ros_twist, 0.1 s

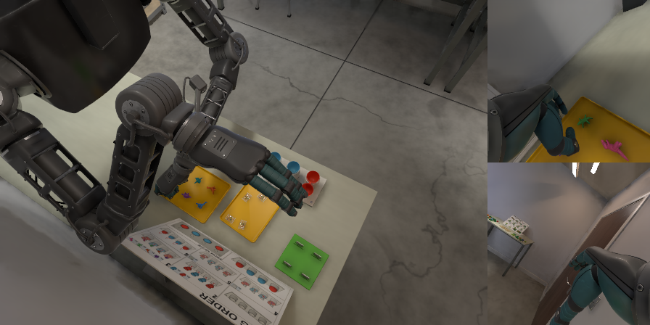R 587 -119 522, 50 1 -87, 87 0 50, 96, tips 15 -12 123, 21 106 124, 4 106 125, -13 107 122. L 219 -110 38, -4 2 -100, 40 92 0, 17, tips 17 -25 106, 17 -69 107, 6 -44 74, -10 -40 66. Base. Camera 684 -288 995, -29 35 -89, 84 53 -7

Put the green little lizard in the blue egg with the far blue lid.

right_twist: {linear: {x: 0.000, y: 0.000, z: 0.000}, angular: {x: 0.00, y: 0.00, z: 0.00}}
right_gripper: {position: 0.096}
right_thumb: {thumb_x: 0.000, thumb_y: 0.000, thumb_z: 0.000}
right_index: {index_x: 0.000, index_y: 0.000, index_z: 0.000}
right_middle: {middle_x: 0.000, middle_y: 0.000, middle_z: 0.000}
right_ring: {ring_x: 0.000, ring_y: 0.000, ring_z: 0.000}
left_twist: {linear: {x: -0.043, y: 0.015, z: -0.045}, angular: {x: 0.00, y: 0.00, z: 0.00}}
left_gripper: {position: 0.015}
left_thumb: {thumb_x: 0.010, thumb_y: 0.030, thumb_z: 0.010}
left_index: {index_x: -0.010, index_y: -0.020, index_z: 0.010}
left_middle: {middle_x: -0.010, middle_y: 0.000, middle_z: 0.020}
left_ring: {ring_x: 0.010, ring_y: 0.000, ring_z: 0.010}
cmd_vel: {linear: {x: 0.000, y: 0.000}, angular: {z: 0.00}}
